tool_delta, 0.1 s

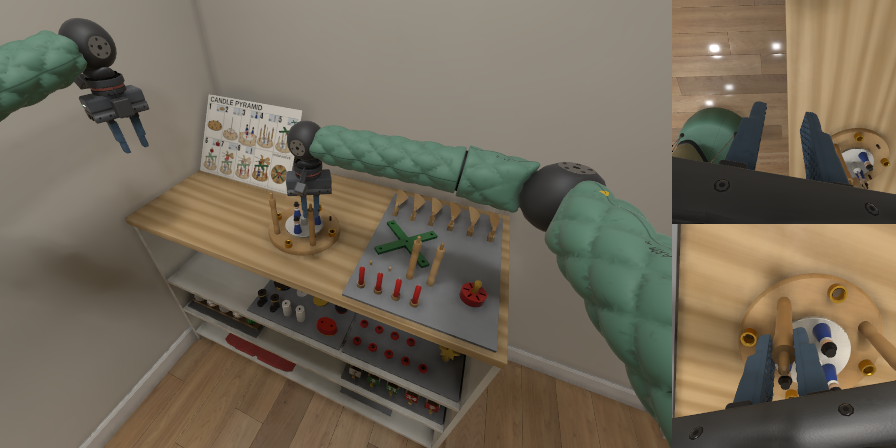R -67 510 646, 0 100 0, -100 0 -10, 18. L -483 325 675, 0 100 0, 63 0 78, 31. Base. Head 11 40. Camera 646, 0 65 76, 100 0 0

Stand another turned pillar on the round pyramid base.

R501500502500500500516 L500500500 B500500500
